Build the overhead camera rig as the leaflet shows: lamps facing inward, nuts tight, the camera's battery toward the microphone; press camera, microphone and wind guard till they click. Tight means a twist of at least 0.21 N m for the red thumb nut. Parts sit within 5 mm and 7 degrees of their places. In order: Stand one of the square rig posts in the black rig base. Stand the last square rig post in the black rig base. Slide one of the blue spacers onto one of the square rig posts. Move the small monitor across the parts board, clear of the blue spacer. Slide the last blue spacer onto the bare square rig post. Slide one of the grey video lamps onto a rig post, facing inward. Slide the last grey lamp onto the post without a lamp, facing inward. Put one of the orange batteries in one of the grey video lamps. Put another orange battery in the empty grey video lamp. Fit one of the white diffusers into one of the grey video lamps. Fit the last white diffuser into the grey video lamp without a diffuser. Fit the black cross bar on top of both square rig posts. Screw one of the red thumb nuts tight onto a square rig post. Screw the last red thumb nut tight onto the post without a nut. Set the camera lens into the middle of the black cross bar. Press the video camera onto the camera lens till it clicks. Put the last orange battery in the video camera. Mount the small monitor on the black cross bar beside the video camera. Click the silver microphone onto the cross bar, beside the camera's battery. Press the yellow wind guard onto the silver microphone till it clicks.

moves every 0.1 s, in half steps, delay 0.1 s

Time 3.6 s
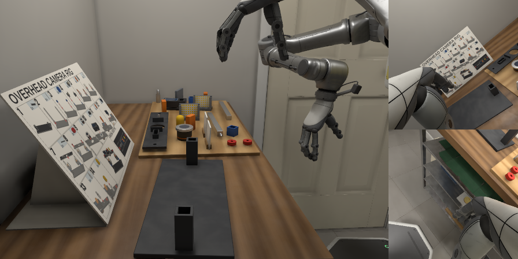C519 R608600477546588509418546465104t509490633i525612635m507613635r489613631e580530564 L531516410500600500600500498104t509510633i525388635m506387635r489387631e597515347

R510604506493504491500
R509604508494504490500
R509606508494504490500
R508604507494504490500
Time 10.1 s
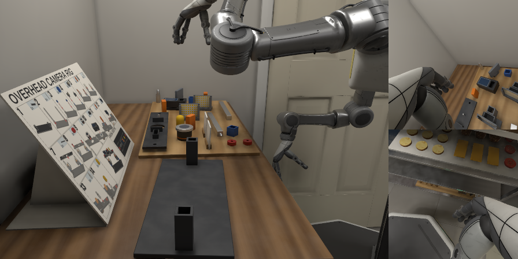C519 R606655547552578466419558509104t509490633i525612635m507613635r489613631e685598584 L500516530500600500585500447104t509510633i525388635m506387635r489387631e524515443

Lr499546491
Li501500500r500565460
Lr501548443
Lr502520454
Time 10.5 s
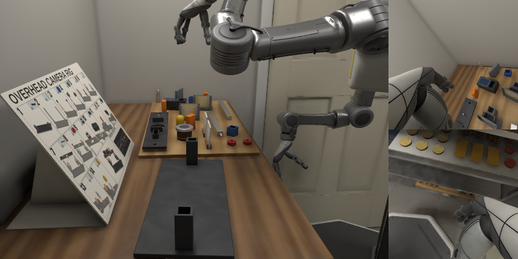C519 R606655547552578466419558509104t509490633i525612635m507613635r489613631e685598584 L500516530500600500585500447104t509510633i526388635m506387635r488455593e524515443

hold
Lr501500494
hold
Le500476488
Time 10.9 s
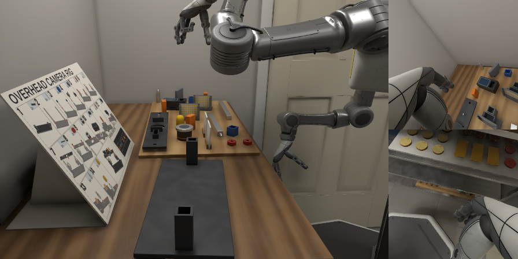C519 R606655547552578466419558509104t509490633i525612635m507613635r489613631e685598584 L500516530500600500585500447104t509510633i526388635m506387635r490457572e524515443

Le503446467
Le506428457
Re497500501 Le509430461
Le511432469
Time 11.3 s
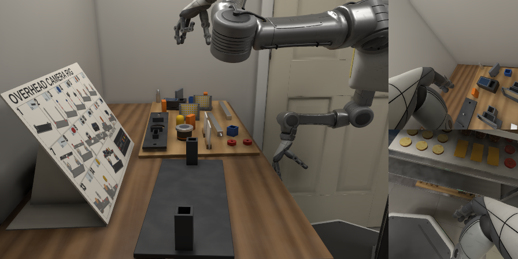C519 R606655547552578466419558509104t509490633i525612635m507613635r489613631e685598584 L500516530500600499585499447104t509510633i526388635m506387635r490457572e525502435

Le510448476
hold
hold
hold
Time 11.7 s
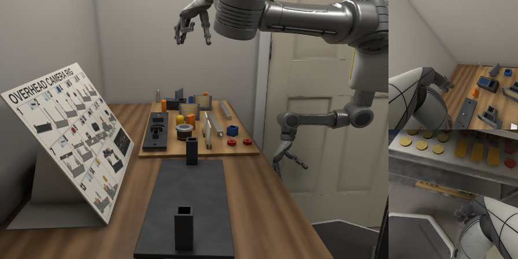C519 R606655547552578466419558509104t509490633i525612635m507613635r489613631e685598584 L500516530500600500585500447104t509510633i526388635m506387635r490457572e526495432

hold
L504502500t500498501i500501500
L509518496500494500500t501494501i500504501m500504500
L517540491500486500500t501491501i500507501m500507500
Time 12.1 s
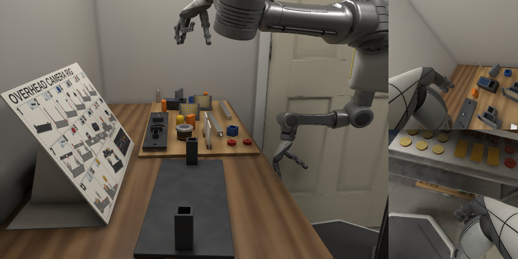C519 R606655547552578466419558509104t509490633i525612635m507613635r489613631e685598584 L500517530500600500585500447104t509509633i526389635m506388635r490457572e527496431

L521560487500478500500t502490500i500510500m500510500
L527578486500474500500i500511500m500510500
L531588483499470502500i500509499m500511500
L533594483499468502500t500498499i500509500m500511500
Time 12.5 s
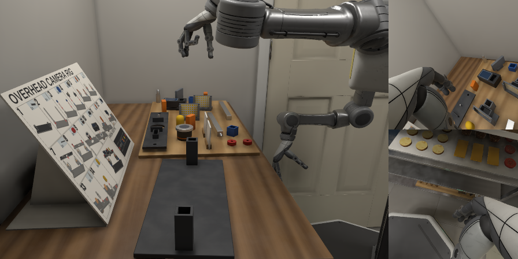C519 R606655547552578466419558509104t509490633i525612635m507613635r489613631e685598584 L505532527500600500593500463081t511497634i526401636m506400635r490457572e527504430

L533596483500466500500t501495500i500510500m500511500e500552507
L533598480498468499500t501491500i500510500m500511500
L533598480498468499500t502490500i500506500m500505500
L533596483500468500500t502489500i500505500m500505500
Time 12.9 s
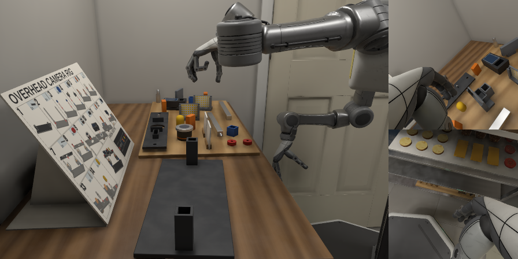C519 R606655548552578466419558509104t509490633i525612635m507613635r489613631e685598584 L512553522500600500599500487061t512491634i526414635m506414635r490457572e528516431

L528584484499472502500t500498500i500502500m500502500
L525570485497476501500t500487499i499509499m500509498r499499498
L520554489498480499500t500499500i500502500m500502500r499500500e506536510
L516540493500486500500t500497500
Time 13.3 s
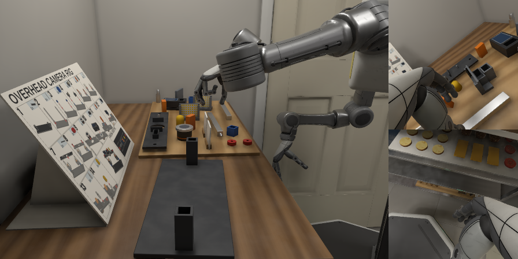C519 R606655547552578466419558509104t509490633i525612635m507613635r489613631e685598584 L517571519500600500600500508043t514480634i525421635m506420634r489456571e530528433

L509522496r500500501
hold
hold
hold
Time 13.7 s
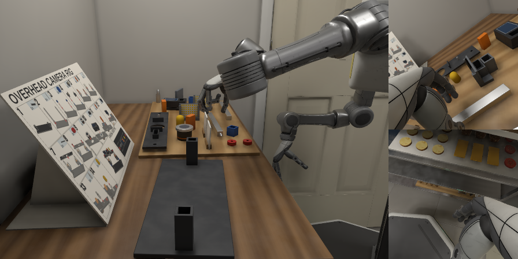C519 R606655547552578466419558509104t509490633i525612635m507613635r489613631e685598584 L518575518500600500599500512046t513481634i526419635m506418635r489457571e530530433

hold
hold
L504496500
hold
L503496502
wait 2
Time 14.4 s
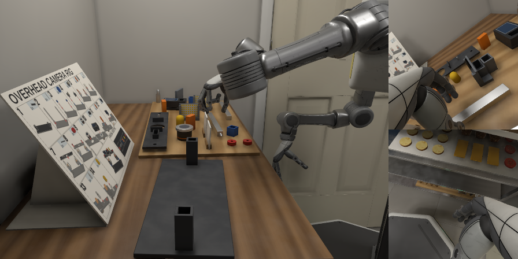C519 R606655547552578466419558509104t509490633i525612635m507613635r489613631e685598584 L519575518500600500599500512046t513481634i526419635m506418635r489457572e530530434

L503516499498498499500t500498500i500502500m500502500
L501534498t501495500i500505500m500505500
L500540500t501495500i500505500
L500536500t501496500i500505500m500505500
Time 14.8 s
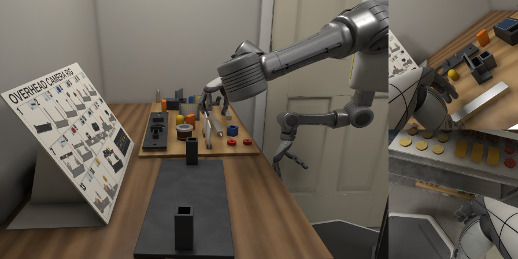C519 R606655548552578466419558509104t509490633i525612635m507613635r489613631e685598584 L519580518501600499599499513039t514478634i526422635m506422635r489457571e531533434

L502530501t501496500i500505500m500505500
L502522501i500505500m500505500
Lt501496500i500505500m500505500
Lt501496500i500505500m500505500
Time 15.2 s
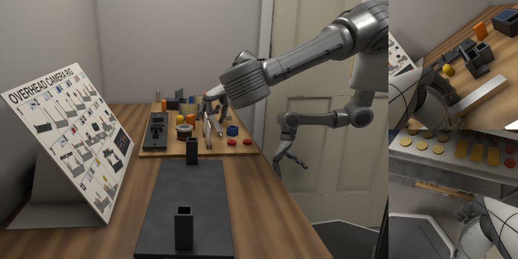C519 R606655547552578466419558509104t509490633i525612635m507613635r489613631e685598584 L518586518501600499599499513029t515473634i526428636m506428635r489457572e532536434

Lt501496500i500505500m500505500
Lt501496500i500506500m500505500
Lt501496500i500506500m500505500
Lt501496500i500500499m500505500
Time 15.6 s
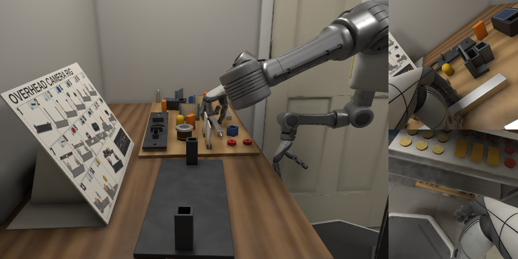C519 R606655547552578466419558509104t509490633i525612635m507613635r489613631e685598584 L518586518500600500599500513018t515469634i526434636m506434636r489457571e532536434

Lt500497499i499503499m500502499
Lt501488497i499507498m500505497r500500497
Lt502481494i498511497m500509495
Lt502479493i498511496r500500497
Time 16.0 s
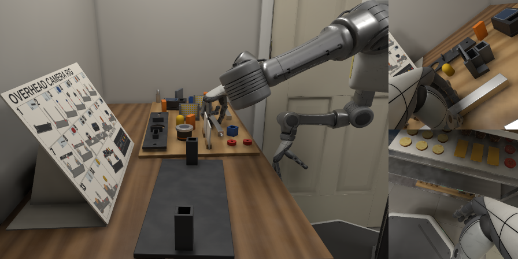C519 R606655547552578466419558509104t509490633i525612635m507613635r489613631e685598584 L518586518500600500599500513016t516467634i526436636m507435635r489456570e532536433

Lt502479493i498512496m499510496r500500497
Lt502479493r500500497
L502496501t502479493r500500497
L503484499499500502500t502479493r500499497
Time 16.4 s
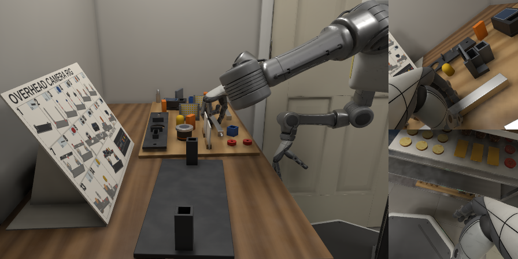C519 R606655547552578466419558509104t509490633i525612635m507613635r489613631e685598584 L518586518500600500599500513015t516467634i526436636m506436635r489456566e532536434

L503468499t502479493r500499497e492482502
L502450501t502479493r500499497e488472505
L501432498t502479493r500499497e485460505
L496420484494500499500t502479493i498511496e478420490
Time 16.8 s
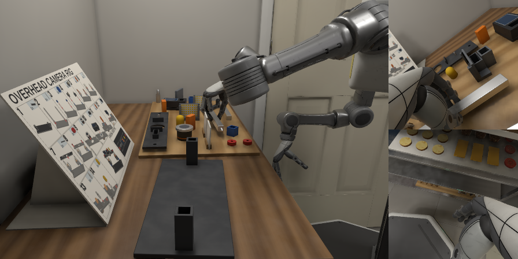C519 R606655547552578466419558509104t509490633i525612635m507613635r489613631e685598584 L518578518500600499599500513015t516467634i526436636m506436635r489455562e530530434

L486416461488500497500t502479493r500499499e480382479
L476428437480502498500t501479493r500499499e495394460
L470446420476502497500t501479493e510424451
L467460411474502496500t501479493e520440447
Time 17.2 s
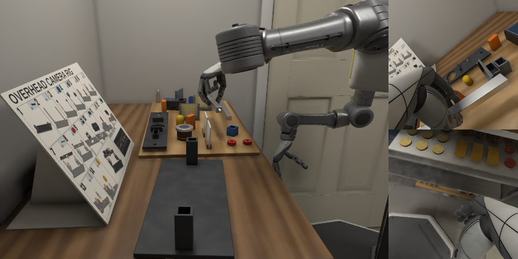C519 R606655548552578466419558509104t509490633i525612635m507613635r489613631e685598584 L514563507501599489599501512015t516467634i526436636m506436635r489454560e529509426

Re497500501 L465468410474502496500t501479493e524446447
L466472408473502498500t501479493
L468472409473502498500t501479493
L467470411473502498500t501479493
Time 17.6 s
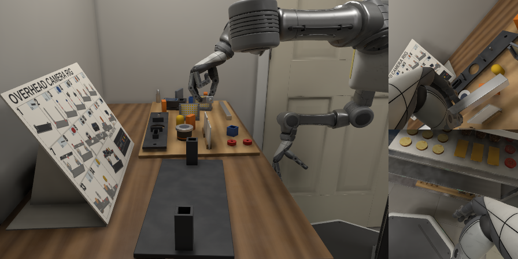C519 R606655547552578466419558509104t509490633i525612635m507613635r489613631e685598584 L506556486503595470599500510015t516467634i526436636m506436635r489454560e535498414

L467472411472502497500t501479493
L466474408470502499500t501479493
L466474408472504500500t501479493
L468474409472504500500t501479493
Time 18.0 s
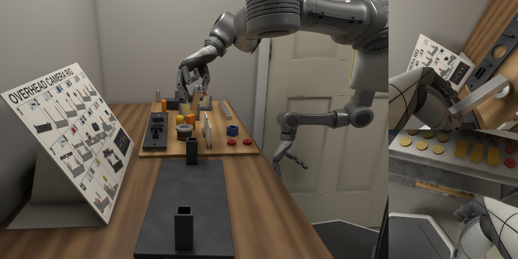C519 R606655547552578466419558509104t509490633i525612635m507613635r489613631e685598584 L497550462504586449600500508015t516467634i526436636m506436635r489454560e543491405

L470474408472502500500t501479493
L474476406472502500500t501479493
L478478403472502500500t501479493
L486482401469502501500t501479493
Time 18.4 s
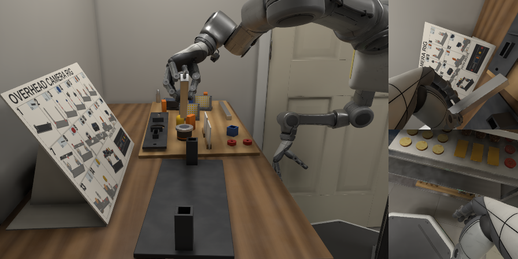C519 R606655547552578466419558509104t509490633i525612635m507613635r489613631e685598584 L492545443504575434600500506015t516467634i526436636m506436635r489454560e550485397

L495484402469504501500t501479493
L502488402468504502500t501479493
L509490401470502503500t501479493
L513492399470502503500t501479493
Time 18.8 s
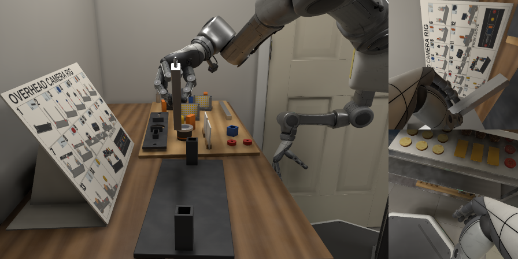C519 R606655547552578466419558509104t509490633i525612635m507613635r489613631e685598584 L490542418502556417600502504015t516467634i526436636m506436635r489454560e559480391

L515492400468502502500t501479493
L516494398468502502500t501479493
L516494398468502502500t500479493
L516494398468502502500t500479493
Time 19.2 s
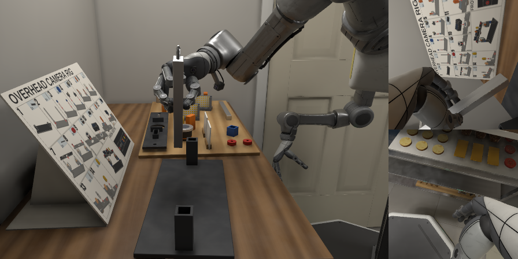C519 R606655547552578466419558509104t509490633i525612635m507613635r489613631e685598584 L493540397500537407600504502015t516467634i526436636m506436635r489454560e568473387

L515494400470500503500t500479493
L514494397470500503500t500479493
L515494400470502503500t500479493
L513500410473502503500t500479493
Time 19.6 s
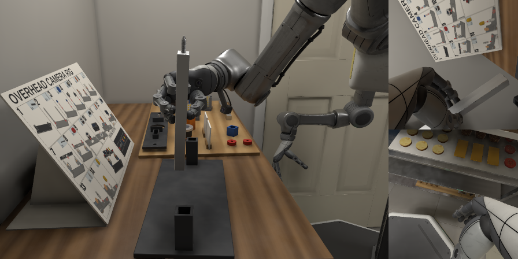C519 R606655547552578466419558509104t509490633i525612635m507613635r489613631e685598584 L495539374499515401600506500015t516467634i526436636m506436635r489454560e572469386

L513504426477500503500t500479493
L509514449486500501500t500479493
L506522474493500500500t500479493
L506516490t500479493
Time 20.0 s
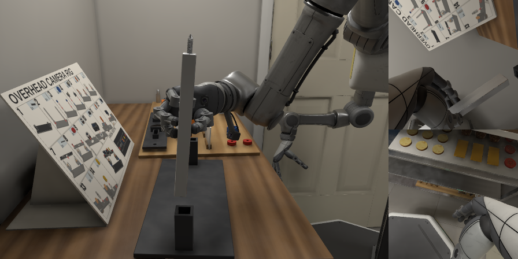C519 R606655547552578466419558509104t509490633i525612635m507613635r489613631e685598584 L497541360498500400600507498015t516467634i526436636m506436635r489454560e571472386

L504502498499500502500t500479493
Lt500479493
Lt500479493
L502498501501500498500t500479493
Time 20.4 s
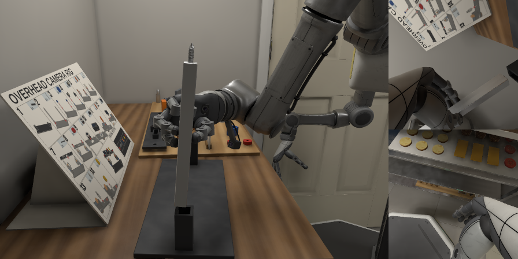C519 R606655547552578466419558509104t509490633i525612635m507613635r489613631e685598584 L497542359498499400600508498015t516467634i526436636m506436635r489454560e571472386

L501502503501502494500t500479493m500509496
L499506502501502491500t500479493
L500504500501502491500t500479493
L502502501501502494500t500479493
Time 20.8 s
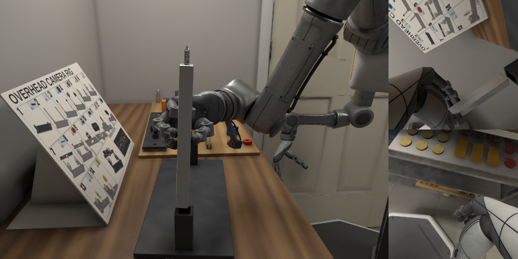C519 R606655547552578466419558509104t509490633i525612635m507613635r489613631e685598584 L497543359497500400600503497015t516467634i526436636m507436635r489454560e571472386

L502500501t500479493
Lt500479493
Lt500479493
Lt500479493
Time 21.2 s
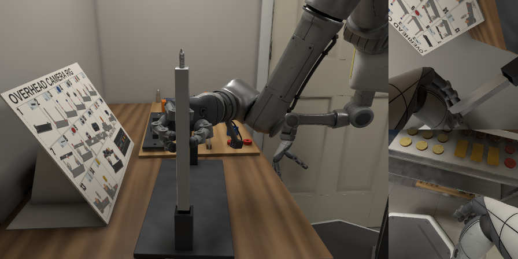C519 R606655547552578466419558509104t509490633i525612635m507613635r489613631e685598584 L496544359496501400600501496015t516467634i526436636m507436635r489454560e571472386

Lt500479493
L504498500498502499500t500479493
L504502500t500479493
L504506500t500479493
L503508502t500479493
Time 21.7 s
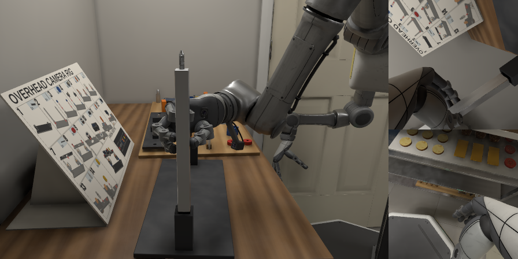C519 R606655547552578466419558509104t509490633i525612635m507613635r489613631e685598584 L497545359496500400600500496015t516467634i526436636m507436635r489454560e571473386

L502508501t500479493
L502506501t499479493
L503502502t499479493
Lt499479493
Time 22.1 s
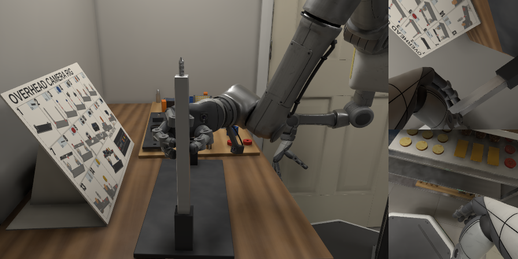C519 R606655547552578466419558509104t509490633i525612635m507613635r489613631e685598584 L496547360496500400600500496015t516467634i526436636m507436635r489454560e570474386

L503498499t499479493
Lt499479493
L503500499t502479493m500510495
L503514502t502479493
L502532501500498500500t502479493
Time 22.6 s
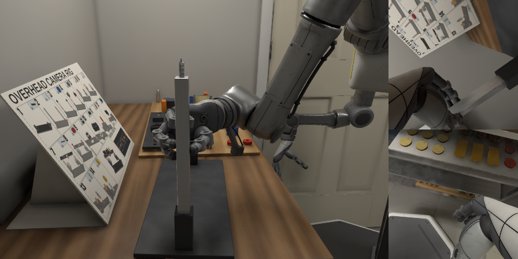C519 R606655547552578466419558509104t509490633i525612635m507613635r489613631e685598584 L496548359496500400600500496015t516467634i526436636m507436635r489454560e569475386

L503546499t502479493
L503554499t502479493
L504546500t502479493
L503532502502500501500t502479493
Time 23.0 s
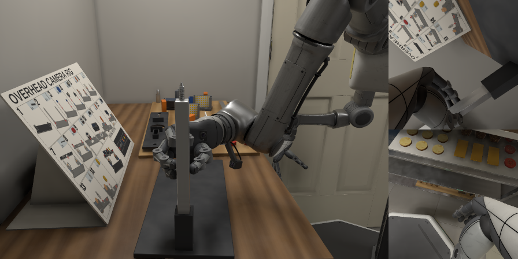C519 R606655547552578466419558509104t509490633i525612635m507613635r489613631e685598584 L496559359496500400600500496014t516467634i526436636m508436635r489454560e565484386

L503514502t502479493
Lt502479493
L504498500t502479493
Lt502479493
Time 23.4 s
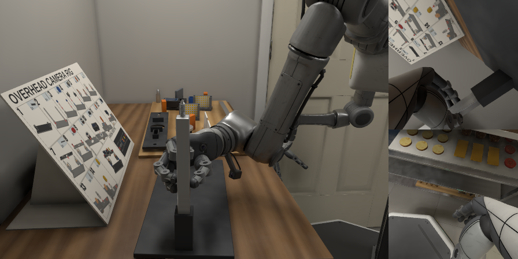C519 R606655547552578466419558509104t509490633i525612635m507613635r489613631e685598584 L497562359497501400600501497014t516467634i526436636m508436635r489454560e564486386

Lt502479493
L502502501t502479493
L502506501t502479493
L503508499t502479493
L503510499t502479493
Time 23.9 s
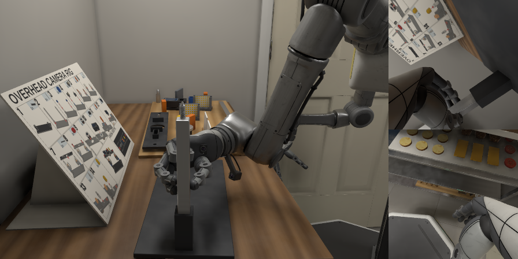C519 R606655548552578466419558509104t509490633i525612635m507613635r489613631e685598584 L496563359497500400600501497014t516467634i526436635m507436635r489454560e564487386

L502498501t502479493
Lt502479493
Lt502479493
Lt502479493
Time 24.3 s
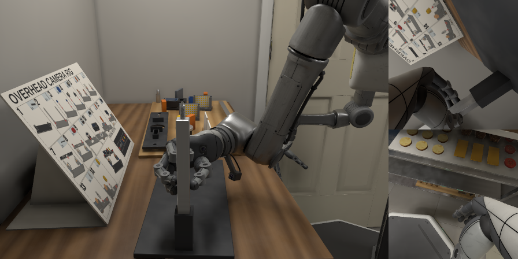C519 R606655547552578466419558509104t509490633i525612635m507613635r489613631e685598584 L496563359497501400600501497014t516467634i526436635m508436635r489454560e564487386

Lt502479493
Lt502479493
Lt501483495i498509497m499508497
L503498502t500493498i499503499m500503499
Lt500501500i500499500m500499500
L502498504
L501498505i500499500
L504496521t500500499m500499500
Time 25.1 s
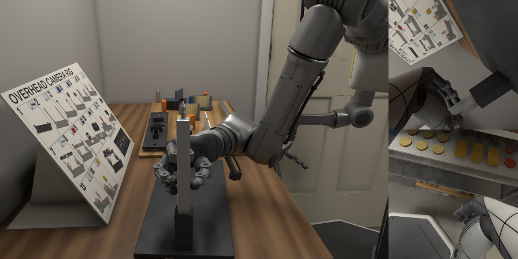C519 R606655547552578466419558509104t509490633i525612635m507613635r489613631e685598584 L496563360497501400600501497018t515469634i526435636m508434635r489454560e564487386

L505496540t500502500i500498500m500497500
L504496565504500500500t499506500i500493500m500492500r500501503
L503494583510500499500t499505500i500492500r500502506
L501492593516498500500t500502500r500502508
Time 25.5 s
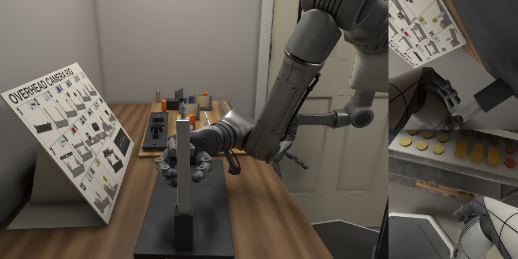C519 R606655547552578466419558509104t509490633i525612635m507613635r489613631e685598584 L497563371496504400600501496027t515473634i526430636m508429635r489454562e562488387

L501492600521498500500m499498500r500502507
L501492605526498499500r500501505
L499492604526498499500
L500492602526498499500
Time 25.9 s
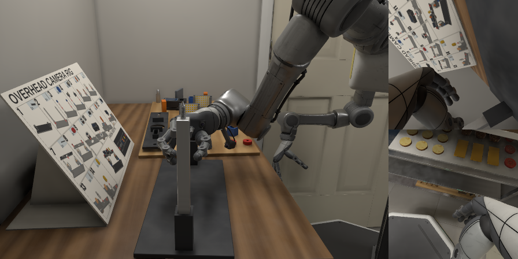C519 R606655547552578466419558509104t509490633i525612635m507613635r489613631e685598584 L496563393497521402600500497031t515473634i525426636m507426635r489457570e558491389

L500494602528498500500r500500501
L499492604528498500500
L500492602526498499500e466520526
L499492604526498499500
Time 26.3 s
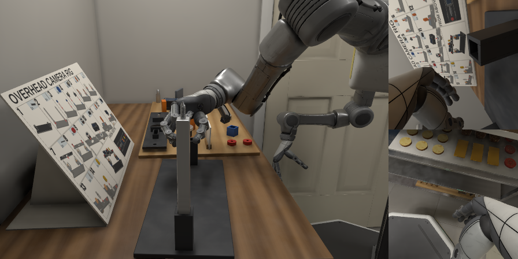C519 R606655547552578466419558509104t509490633i525612635m507613635r489613631e685598584 L496563416499541409600500499031t515473634i525426636m507426635r489457571e552495394

L499492604528498500500
L500492602528498500500
L500492602528498500500
L501492600528498500500
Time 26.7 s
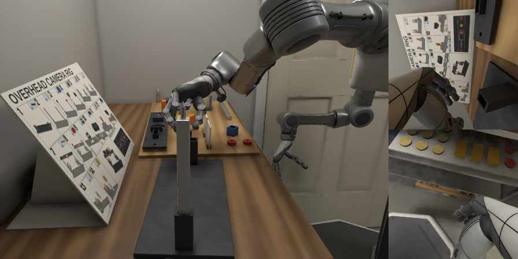C519 R606655547552578466419558509104t509490633i525612635m507613635r489613631e685598584 L495562439500558419600500500031t515473634i525426636m507426635r489457571e544502401

L503494602528498500500
L508496602527498502500e463530550
L513498600527498502500e465524551
L521500598526500499500e468516551
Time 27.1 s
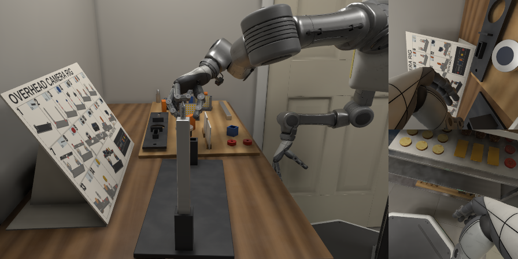C519 R606655547552578466419558509104t509490633i525612635m507613635r489613631e685598584 L496562462501574433600501502031t515473634i525426636m507426635r489457571e537508412

L527504597526500499500e471514550
L530506594527498502500e471510553
L535508595525498501500e472510555
L539508592525498501500e475510555
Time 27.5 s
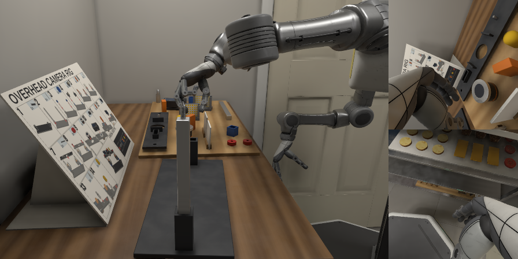C519 R606655547552578466419558509104t509490633i525612635m507613635r489613631e685598584 L501564484501586448600501503031t515473634i525426636m507426635r489457571e530511424

L540508593525498501500e473492561
L540510593525500501500e473474565
L540510593526500499500e476470565
L540510593526498499500e478470568
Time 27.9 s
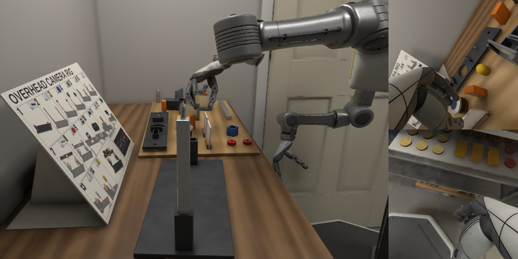C519 R606655547552578466419558509104t509490633i525612635m507613635r489613631e685598584 L509567505500594465600501504031t515473634i525426636m507426635r489457571e524507438

L539510592525498501500e481476568
Re497502501 L539510592525498501500e487500566
L540510591526498499500e490504561
L540510591527500502500e493506568
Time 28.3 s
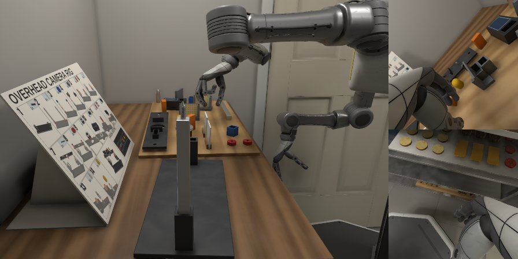C519 R606655548552578466419558509104t509490633i525612635m507613635r489613631e685598584 L518570527501599483600500506031t515473634i525426636m507426635r489457571e521505453

L540512591527500502500e497524565
L539510592525498501500e499536564
L540512591525498501500e503542562
L536510581522500501500e506538557
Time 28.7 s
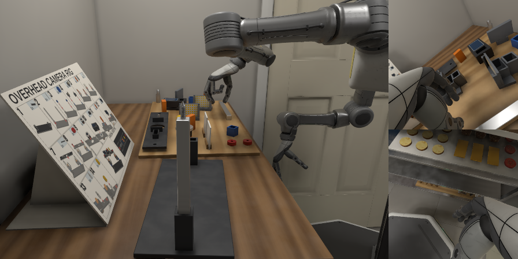C519 R606655548552578466419558509104t509490633i525612635m507613635r489613631e685598584 L526573548500600502600500507031t515473634i525426636m507426635r489457571e521512468

L530508567520500502500e507528548
L525508552518500501500
L519504539513500501500
L510502522
